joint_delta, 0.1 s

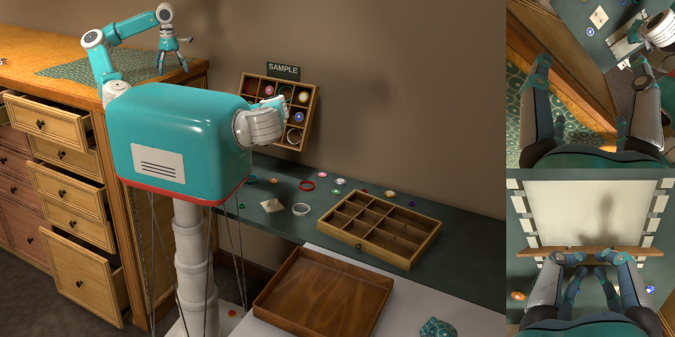R joints 82 2 -94 85 79 -71 64, 308 85 65, 0 0 -100, 80 61 0, 20, tips 0 -17 123, 17 0 123, 0 17 123, -17 0 123. L joints 98 75 -60 106 -63 109 -31, 386 289 461, 0 0 -100, 0 -100 0, 126, tips 0 73 123, 73 0 123, 0 -73 123, -73 0 123. Torso joints 539. Base. Camera -1083 -797 1021, 78 38 -50, 43 -90 -2

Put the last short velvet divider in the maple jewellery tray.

R496498497496497503499499t500500500i500500500m500500500r500500500 B500500500
